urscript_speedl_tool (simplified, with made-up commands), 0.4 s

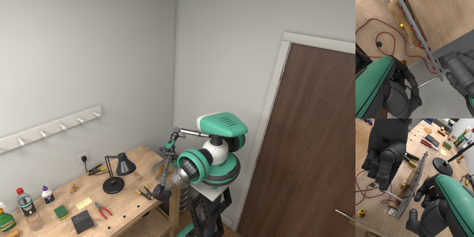R -18 1262 1453, 6 98 -18, -70 -9 -71, 6, tips 17 32 107, 18 63 108, 7 43 74, -10 40 66, -21 39 59. L 39 1257 1409, 49 36 79, 28 -93 25, 0, tips 18 -39 106, 19 -52 109, 7 -45 63, -11 -43 56, -22 -41 51. Base. Camera 1406, 2 52 85, 100 -3 0

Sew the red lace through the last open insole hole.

right: speedl(in_tool([0.001, 0.001, 0.000, 0.00, 0.00, 0.00]), a=5)
right: rq_move(236)
right: set_thumb([0.000, 0.000, 0.000])
right: set_index([0.000, 0.000, 0.000])
right: set_middle([0.000, 0.000, 0.000])
right: set_ring([0.000, 0.000, 0.000])
right: set_little([0.000, 0.000, 0.000])
left: speedl(in_tool([0.053, -0.002, 0.010, 0.00, 0.00, 0.00]), a=5)
left: rq_move(255)
left: set_thumb([0.000, 0.000, 0.000])
left: set_index([0.000, 0.000, 0.000])
left: set_middle([0.000, 0.000, 0.000])
left: set_ring([0.000, 0.000, 0.000])
left: set_little([0.000, 0.000, 0.000])
set_base([0.000, 0.000, 0.000])
